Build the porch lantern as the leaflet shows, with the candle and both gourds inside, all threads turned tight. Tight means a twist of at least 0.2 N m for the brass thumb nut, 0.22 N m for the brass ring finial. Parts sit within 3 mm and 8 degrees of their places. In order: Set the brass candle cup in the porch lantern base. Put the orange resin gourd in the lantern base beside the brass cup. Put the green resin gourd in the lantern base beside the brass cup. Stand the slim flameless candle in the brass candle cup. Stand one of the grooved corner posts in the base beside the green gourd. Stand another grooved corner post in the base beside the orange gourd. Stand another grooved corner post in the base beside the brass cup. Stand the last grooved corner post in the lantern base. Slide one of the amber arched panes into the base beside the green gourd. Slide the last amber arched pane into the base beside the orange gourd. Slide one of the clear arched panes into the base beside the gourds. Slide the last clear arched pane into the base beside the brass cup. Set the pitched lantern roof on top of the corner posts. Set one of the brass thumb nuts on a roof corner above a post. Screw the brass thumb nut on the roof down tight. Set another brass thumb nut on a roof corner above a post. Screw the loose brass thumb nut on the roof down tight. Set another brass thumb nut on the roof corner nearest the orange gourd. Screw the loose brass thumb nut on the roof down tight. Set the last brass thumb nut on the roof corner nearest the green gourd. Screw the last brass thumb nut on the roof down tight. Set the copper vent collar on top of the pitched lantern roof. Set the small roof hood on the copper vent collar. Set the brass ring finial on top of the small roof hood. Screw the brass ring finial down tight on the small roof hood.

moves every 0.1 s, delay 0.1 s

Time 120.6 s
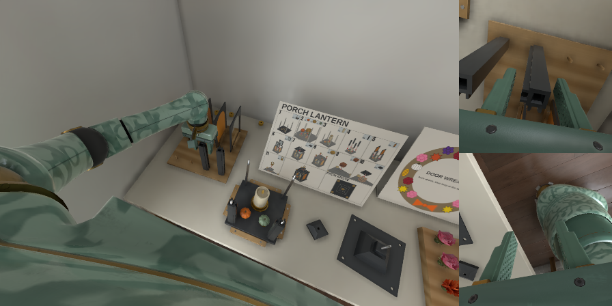C555 R582653216500600500448500414048e632555186 L477654355500600500406500535048e424588307 E524555

hold
hold
L500500499500500500465
hold
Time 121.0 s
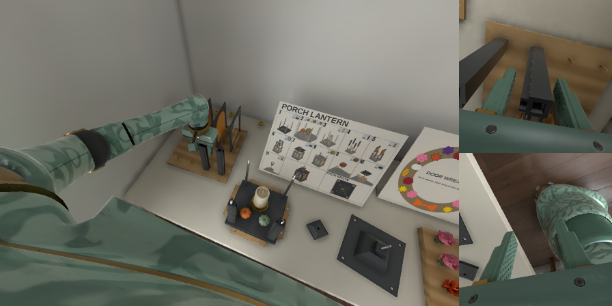C555 R582653216500600500448500414048e632555186 L477657355500600500407500536048e424589307 E524555

L500500500
hold
hold
hold
L500492500
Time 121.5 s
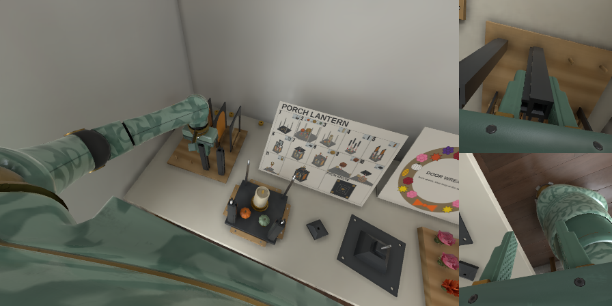C555 R582653216500600500448500414048e632555186 L477657355500600500407500536026e425589307 E524555

L500483500e495498500
L501471500
L502461499500502500500
L505451498500506500500
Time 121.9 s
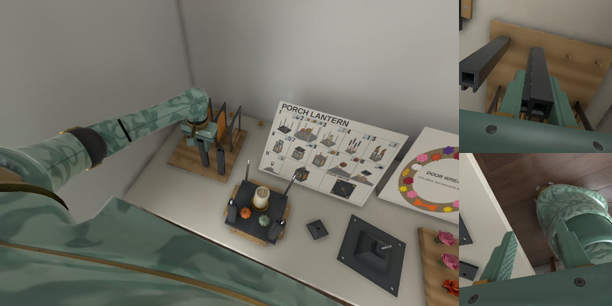C555 R582653216500600500448500414048e632555186 L478648355500600501407500536026e423588307 E524555

L508446496499510500500
L510444495499513500500
L511444495499514500500
L513447495499515500500
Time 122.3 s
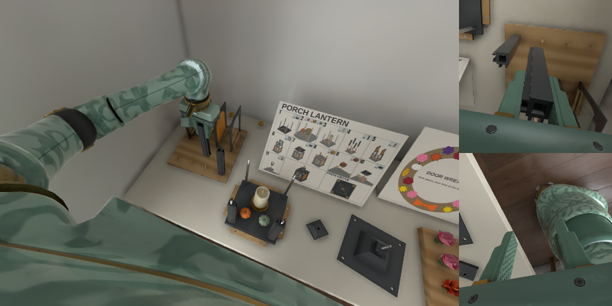C555 R582653216500600500448500414048e632555186 L480629353500600501412500547026e420579313 E524555

L515451494500518500500
L515462493500519500500
L515473492499519500500
L516484492499519500500e514497506
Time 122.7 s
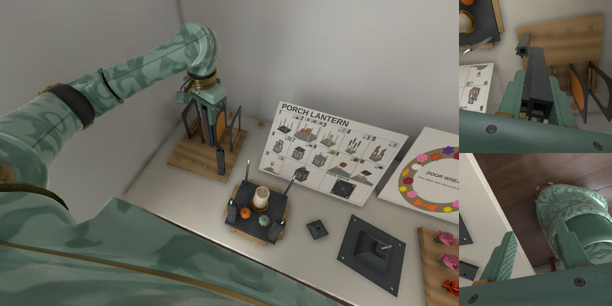C555 R582653216500600500448500414048e632555186 L486609351500600501426500567026e422570319 E524555

L516491493500519500500
L516495493500519499500
L516496492500519499500
L516496492500519500500
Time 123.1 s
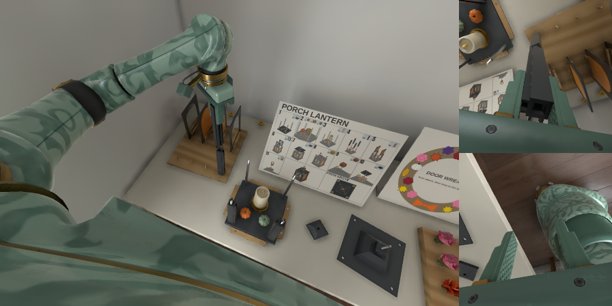C555 R582653216500600500448500414048e632555186 L493605347501600500450500587026e428569321 E524555

L516496492500519500500
L515496493500519500500
L515496493500519499500
L516496492500519499500
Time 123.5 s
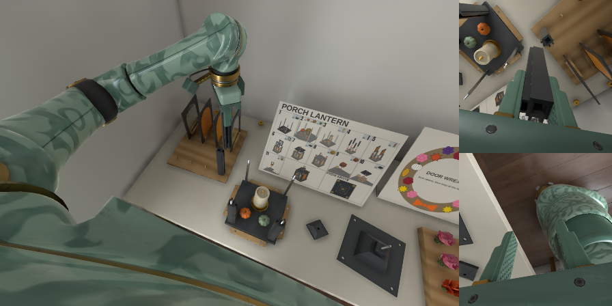C555 R582653216500600500448500414048e632555186 L500603344500600500476500597026e433570323 E524555

L515496492500519500500
L515496492500519500500
L516496493500519500500
L516496493501519499500e512495503
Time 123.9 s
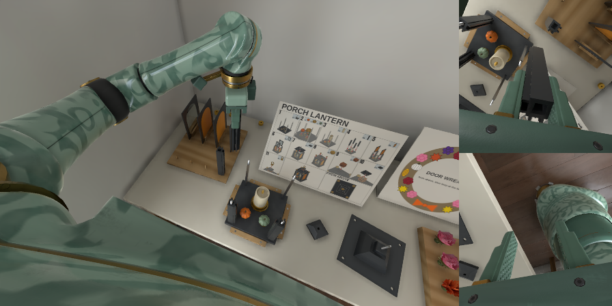C555 R582653216500600500448500414048e632555186 L507602341500600499504501600026e439570323 E524555

L516497492501519499500e511493504
L515498492500518500500
L515498492500518500500
L516498492500519499500
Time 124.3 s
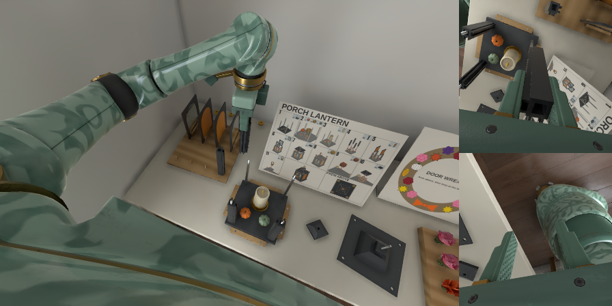C555 R582653216500600500448500414048e632555186 L512601339500600500527500596026e445568325 E524555

L515499492500519499500e513498501
L515500493500519500500e513497501
L515499493500519500500
L515499492500519499500
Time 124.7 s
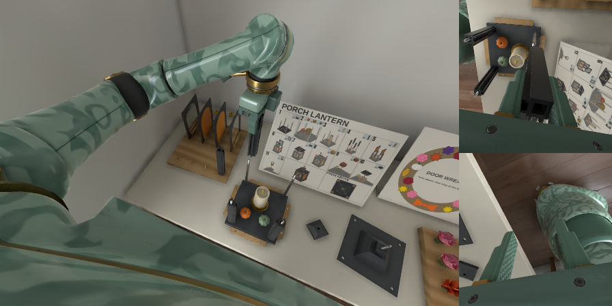C555 R582653216500600500448500414048e632555186 L519601335500600499553500585026e451567325 E524555

L516499492500519499500e513498499
L516500492501519500500e514497499
L515499493501519500500
L515499492500519499500
